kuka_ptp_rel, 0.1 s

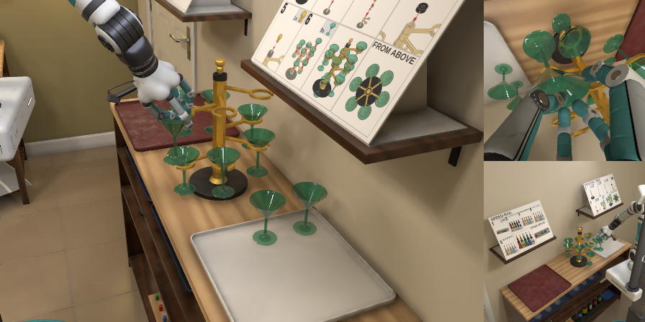R joints 19 2 134 52 35 -97, 514 -37 1150, 44 32 -84, 67 50 55, 13, tips 0 -6 146, 46 -15 147, 11 15 147, -11 15 147, -44 -15 147. Torso joints 808. Base. Camera 417 -1045 1587, 21 85 -49, 97 -23 4

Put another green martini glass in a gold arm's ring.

PTP_REL {A1 -1.87, A2 -2.63, A3 1.31, A4 -2.41, A5 0.11, A6 3.37}
GRIP(13.3)
